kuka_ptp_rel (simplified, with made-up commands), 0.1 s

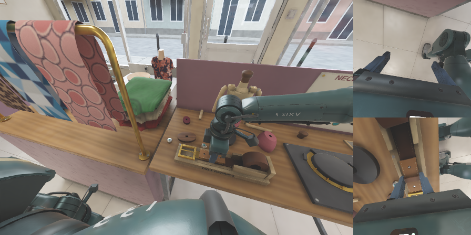R joints 104 23 -108 111 -83 74 -4, 380 -45 832, 0 0 -100, -100 1 0, 37. L joints 70 89 -148 134 18 -46 78, 105 340 607, -1 0 -100, -1 -100 0, 110. Torso joints 284. Base. Camera 111 22 1221, 73 19 -65, 26 -97 0

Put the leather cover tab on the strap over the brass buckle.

R: PTP_REL {A1 -0.29, A2 0.03, A3 -0.25, A4 -0.03, A5 -0.37, A6 -0.25, A7 0.00}
R: GRIP(20.1)
